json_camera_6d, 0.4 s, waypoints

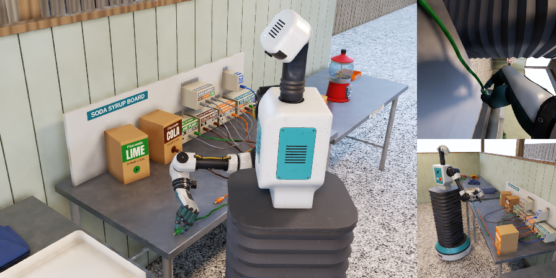R -102 320 1656, -42 90 -15, 77 27 -58, 1, tips 13 36 124, 16 60 126, 7 44 66, -10 41 58, -22 41 53. Base. Camera 1053, 1 -90 -44
{"arm": {"position": [-0.102, 0.320, 1.656], "rotation": [0.478, 0.357, 0.803, 0.772, 0.265, -0.578], "gripper": 0.001, "thumb": [0.013, 0.036, 0.124], "index": [0.016, 0.060, 0.126], "middle": [0.007, 0.044, 0.066], "ring": [-0.010, 0.041, 0.058], "little": [-0.022, 0.041, 0.053]}, "base": [0.000, 0.000, 0.000]}

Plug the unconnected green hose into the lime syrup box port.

{"arm": {"position": [-0.123, 0.250, 1.674], "rotation": [0.566, 0.395, 0.724, 0.640, 0.344, -0.688], "gripper": 0.000, "thumb": [0.018, 0.059, 0.115], "index": [0.020, 0.034, 0.115], "middle": [0.007, 0.045, 0.062], "ring": [-0.011, 0.043, 0.056], "little": [-0.022, 0.042, 0.051]}, "base": [0.000, -0.001, 0.000]}
